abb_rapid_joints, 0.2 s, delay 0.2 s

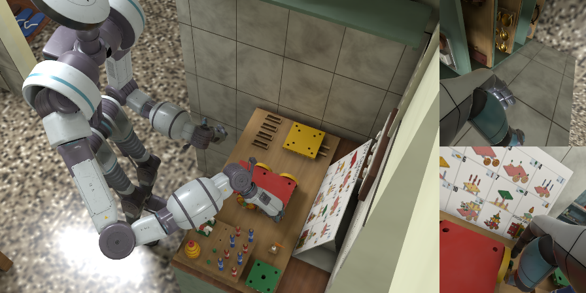R joints 53 41 -57 103 21 -77 70, 731 -182 923, 8 5 -100, 96 -29 6, 14, tips 21 32 153, 23 80 155, 9 54 87. L joints -4 2 -17 106 132 99 156, 332 275 711, -44 83 -34, -71 -9 70, 56, tips 22 -19 153, 30 -96 155, 6 -96 154. Torso joints 558. Base. Camera 834 -949 2585, -19 50 -84, 95 31 -3
T_ROB_R: MoveAbsJ [53.2,40.6,-57.1,102.8,21.0,-77.3,70.4], vmax, fine, tool0;
T_ROB_R: g_MoveTo 14.3;
T_ROB_R: Set_thumb [20.9,32.3,152.9];
T_ROB_R: Set_index [23.1,80.1,154.9];
T_ROB_R: Set_middle [9.0,54.0,87.4];
T_ROB_L: MoveAbsJ [-4.2,2.4,-16.7,106.3,132.5,99.4,156.4], vmax, fine, tool0;
T_ROB_L: g_MoveTo 56.3;
T_ROB_L: Set_thumb [21.5,-19.3,153.4];
T_ROB_L: Set_index [29.6,-95.7,154.9];
T_ROB_L: Set_middle [6.2,-96.3,154.5];
Set_torso [558.2];
Set_base [0.0,0.0,0.0];

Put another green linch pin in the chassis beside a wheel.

T_ROB_R: MoveAbsJ [54.9,45.7,-56.4,107.4,27.9,-74.2,62.7], vmax, fine, tool0;
T_ROB_R: g_MoveTo 14.8;
T_ROB_R: Set_thumb [21.3,31.5,153.0];
T_ROB_R: Set_index [22.4,80.6,154.6];
T_ROB_R: Set_middle [8.0,54.0,92.6];
T_ROB_L: MoveAbsJ [-4.2,2.4,-16.8,106.3,132.4,99.5,156.4], vmax, fine, tool0;
T_ROB_L: Set_thumb [21.6,-19.5,153.4];
T_ROB_L: Set_index [29.6,-95.8,154.8];
T_ROB_L: Set_middle [6.2,-96.4,154.5];
